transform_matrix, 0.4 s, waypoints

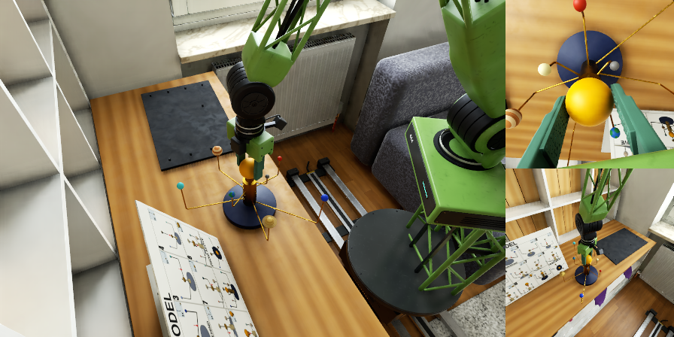R 659 202 164, 0 0 -100, -77 64 0, 53. Base. Camera 581 738 786, 9 -66 -75, -99 -14 1
matrix: -0.636 -0.772 0.003 0.659 -0.772 0.636 0.002 0.202 -0.003 -0.001 -1.000 0.164; gripper: 0.053
base: 0.000 0.000 0.000

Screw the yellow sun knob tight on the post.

matrix: -0.972 -0.233 0.003 0.658 -0.233 0.972 -0.001 0.202 -0.003 -0.001 -1.000 0.164; gripper: 0.043
